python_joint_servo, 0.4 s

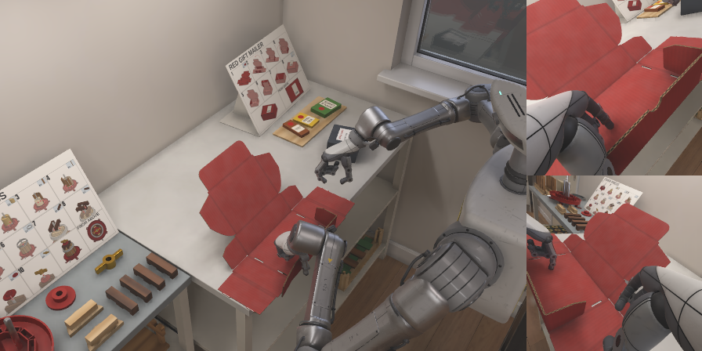R joints 42 69 -57 124 61 -45 39, 565 -204 117, -14 22 -97, 85 53 0, 24, tips 15 23 122, 17 79 123, 7 47 80, -11 43 72. L joints 24 31 -49 121 23 -80 52, 520 65 22, -14 -15 -98, -95 31 9, 53, tips 11 -3 134, 16 -98 135, 7 -47 81, -11 -43 71. Torso joints 762. Base. Camera -31 1006 1257, 45 -62 -64, -81 -59 1
right.servo_j([0.729, 1.198, -0.991, 2.156, 1.070, -0.788, 0.682])
right.gripper.move(0.024)
right.move_thumb(0.015, 0.023, 0.122)
right.move_index(0.017, 0.079, 0.123)
right.move_middle(0.007, 0.047, 0.080)
right.move_ring(-0.011, 0.043, 0.072)
left.servo_j([0.427, 0.544, -0.855, 2.115, 0.402, -1.389, 0.909])
left.gripper.move(0.053)
left.move_thumb(0.011, -0.003, 0.134)
left.move_index(0.016, -0.098, 0.135)
left.move_middle(0.007, -0.047, 0.081)
left.move_ring(-0.011, -0.043, 0.071)
torso.move(0.762)
base.move(0.000, 0.000, 0.000)

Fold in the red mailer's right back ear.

right.servo_j([0.789, 1.075, -0.993, 1.849, 1.303, -0.808, 0.697])
right.move_index(0.017, 0.078, 0.123)
right.move_middle(0.007, 0.047, 0.081)
left.servo_j([0.440, 0.537, -0.858, 2.079, 0.443, -1.400, 0.902])
left.gripper.move(0.061)
left.move_thumb(0.011, -0.003, 0.133)
left.move_index(0.016, -0.114, 0.133)
left.move_middle(0.006, -0.047, 0.080)
torso.move(0.761)
